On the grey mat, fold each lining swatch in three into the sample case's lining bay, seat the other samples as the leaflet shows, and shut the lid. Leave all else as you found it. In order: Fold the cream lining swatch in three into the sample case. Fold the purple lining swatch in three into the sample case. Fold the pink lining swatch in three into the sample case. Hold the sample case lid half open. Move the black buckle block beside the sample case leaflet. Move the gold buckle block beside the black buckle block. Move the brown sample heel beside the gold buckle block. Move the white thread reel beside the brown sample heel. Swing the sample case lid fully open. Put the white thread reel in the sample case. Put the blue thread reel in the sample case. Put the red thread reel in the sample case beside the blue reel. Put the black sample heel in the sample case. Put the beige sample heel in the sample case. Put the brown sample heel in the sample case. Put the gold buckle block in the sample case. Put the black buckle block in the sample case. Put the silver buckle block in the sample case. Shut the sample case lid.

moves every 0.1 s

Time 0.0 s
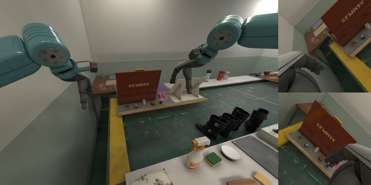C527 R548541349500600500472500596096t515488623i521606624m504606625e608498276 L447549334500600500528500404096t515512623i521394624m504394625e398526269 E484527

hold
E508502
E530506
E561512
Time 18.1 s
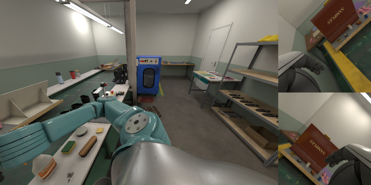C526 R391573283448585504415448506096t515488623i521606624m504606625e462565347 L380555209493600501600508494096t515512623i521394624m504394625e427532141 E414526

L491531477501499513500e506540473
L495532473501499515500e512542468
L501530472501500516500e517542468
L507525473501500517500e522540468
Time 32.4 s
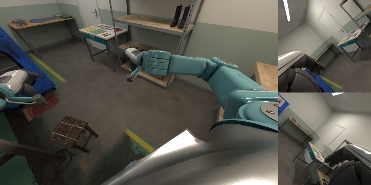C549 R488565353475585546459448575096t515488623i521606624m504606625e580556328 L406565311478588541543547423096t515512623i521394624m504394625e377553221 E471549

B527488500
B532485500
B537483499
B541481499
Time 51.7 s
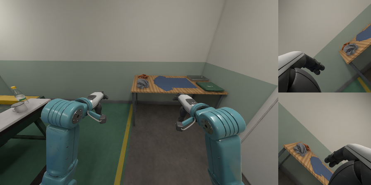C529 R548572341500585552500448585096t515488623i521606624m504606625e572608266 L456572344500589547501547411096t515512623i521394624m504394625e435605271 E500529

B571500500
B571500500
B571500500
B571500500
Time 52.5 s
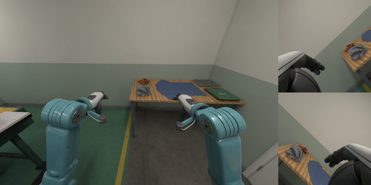C529 R548572341500585552500448585096t515488623i521606624m504606625e572608267 L456572344500589546501546411096t515512623i521394624m504394625e435605271 E500529

B560500500
B556500500
B552500500
B548500500
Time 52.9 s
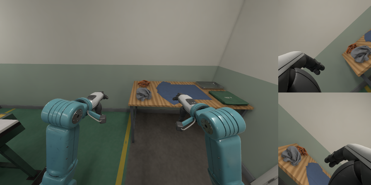C529 R548572341500585552500448585096t515488623i521606624m504606625e572608267 L456572344500589546501546411096t515512623i521394624m504394625e435605272 E500529

B543500500
B538500500
B532500500
B527500500
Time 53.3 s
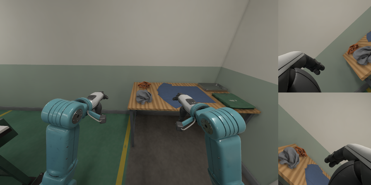C529 R548572341500585552500448585096t515488623i521606624m504606625e572608268 L456572344500589546501546411096t515512623i521394624m504394625e435605273 E500529

B521500500
B515500500
B509500500
B505500501
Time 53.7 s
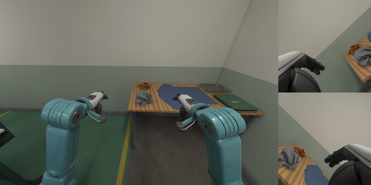C529 R548572341500585552500448585096t515488623i521606624m504606625e572608270 L456572344500589546501546411096t515512623i521394624m504394625e435605275 E500529

B506500505
B514501513
B525501523
B535502533
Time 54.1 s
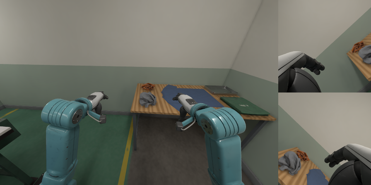C528 R548572341500585553500447585096t515488623i521606624m504606625e573608268 L456572344500588547501547412096t515512623i521394624m504394625e436605274 E500529

B544502542
B551503549
B557504554
B561505558
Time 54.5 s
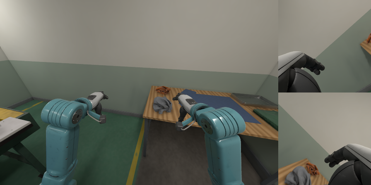C528 R548572341500585552500448585096t515488623i521606624m504606625e573608265 L456572344500588547501547412096t515512623i521394624m504394625e436605273 E500529

B564505561
B565505563
B565505563
B564505561
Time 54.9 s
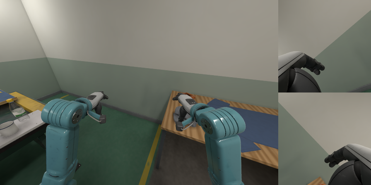C529 R548572341500585552500448585096t515488623i521606624m504606625e573608265 L456572344501589547501547411096t515512623i521394624m504394625e436605273 E500529

B560505558
B555504553
B548503547
B541502539
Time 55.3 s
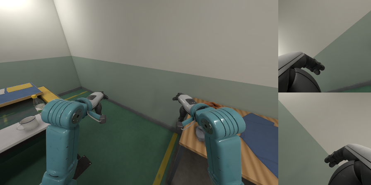C529 R548573341500585552500448585096t515488623i521606624m504606625e573608266 L456572344501589546501546411096t515512623i521394624m504394625e436605273 E500529

B532502531
B523501522
B513500513
hold
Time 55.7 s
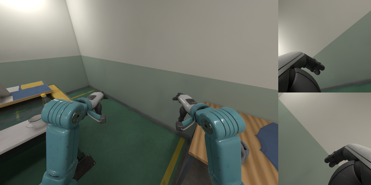C529 R548573341500585552500448585096t515488623i521606624m504606625e572608269 L456572344501589546501546411096t515512623i521394624m504394625e435605274 E500529

hold
hold
hold
hold
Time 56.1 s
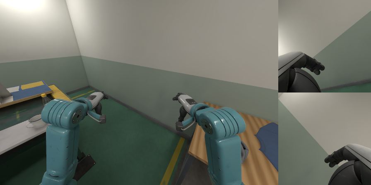C529 R548572341500585552500448585096t515488623i521606624m504606625e572608270 L456572344500589547501547411096t515512623i521394624m504394625e435605275 E500529

E505500
E526500
E557500
E590500
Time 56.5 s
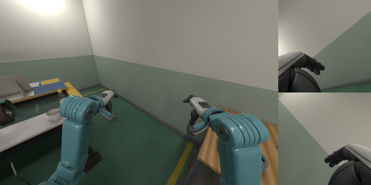C529 R564572333507585552512448584096t515488623i521606624m504606625e578608259 L473572349507589546488547412096t515512623i521394624m504394625e442605284 E508529

E612500
E619500
E608500
E581500
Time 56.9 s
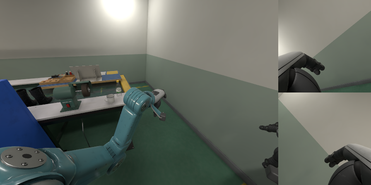C528 R607572291531585542551448568096t515488623i521606624m504606625e584608219 L534572348528589537448547429096t515512623i521394624m504394625e476605305 E537529

hold
hold
hold
hold
